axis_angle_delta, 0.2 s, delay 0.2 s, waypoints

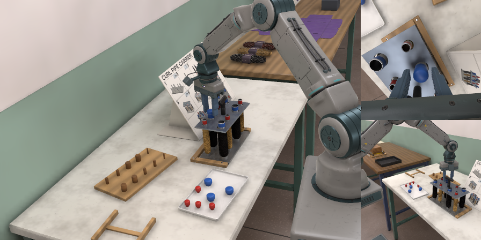R 532 -350 168, 0 0 -100, 86 -51 0, 38. Base. Camera 62 1058 906, 35 -82 -46, -94 -34 -10

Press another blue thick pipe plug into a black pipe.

position: 0.0 -0.1 0.6; rotation: -0.44 -0.73 -0.52 0.1
base: 0.0 0.0 -0.1
